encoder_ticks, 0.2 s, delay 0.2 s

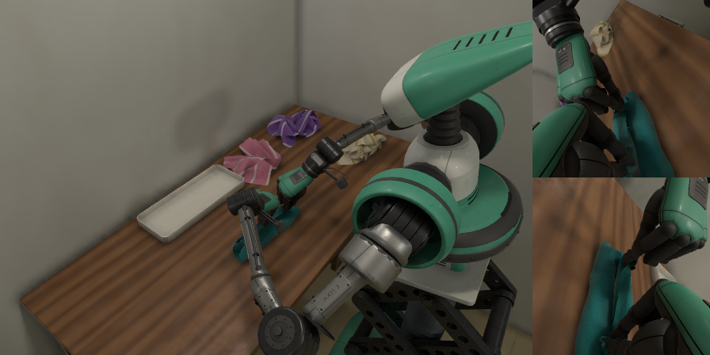R joints 67 41 -79 124 40 -57 17, 430 23 847, 26 -2 -97, 42 90 10, 0, tips 14 39 125, 17 51 126, 6 45 63, -10 43 56, -22 42 51. L joints 35 56 -32 120 86 -67 -56, 437 134 872, 26 -8 -96, 5 100 -7, 0, tips 6 -44 124, 17 -48 125, 6 -45 63, -10 -43 56, -22 -42 51. Torso joints 221. Base. Camera -70 814 1708, 46 -63 -62, -83 -56 -4
2812,2514,1151,3453,2500,1403,2239,0,14,39,125,17,51,126,6,45,63,-10,43,56,-22,42,51,2449,2688,1686,3412,3030,1288,1410,0,6,-44,124,17,-48,125,6,-45,63,-10,-43,56,-22,-42,51,221,0,0,2048

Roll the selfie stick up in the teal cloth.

2793,2515,1134,3476,2435,1397,2268,0,18,60,117,20,31,117,6,45,62,-10,44,55,-22,42,51,2379,2748,1691,3464,3021,1367,1395,0,17,-62,117,21,-30,117,6,-45,63,-11,-44,55,-21,-41,51,222,0,0,2048
